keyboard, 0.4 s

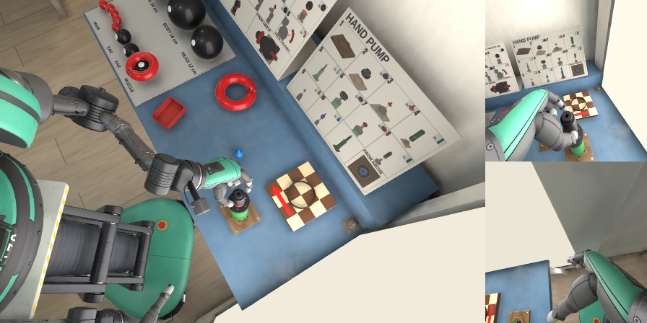R -164 818 -111, 57 65 50, 13 53 -84, 96, tips 15 -12 123, 21 106 124, 4 106 125, -13 107 122, -28 104 102. L -10 745 154, 29 90 -32, -76 2 -65, 25, tips 16 -18 124, 16 -73 126, 6 -44 65, -10 -42 57, -22 -41 52. Camera 1759, 0 95 31, 100 0 0

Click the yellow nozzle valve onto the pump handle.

L> r4 z7 thumb -1 -1 0 index -1 -1 0 middle 0 0 5 ring 0 3 6 little 0 2 8
